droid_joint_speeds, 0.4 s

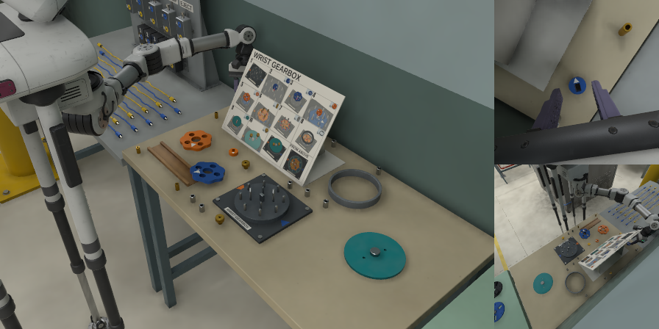R joints -38 90 87 56 78 99 118, 856 72 57, -19 -19 -96, -68 74 -1, 46. Torso joints 627. Base. Camera -139 -1209 998, 49 62 -62, 78 -63 -2

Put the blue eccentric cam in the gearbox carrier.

[0.00, -0.01, 0.01, 0.00, 0.00, -0.01, -0.02, 0.59, 0.000, 0.000, 0.000, 0.000]
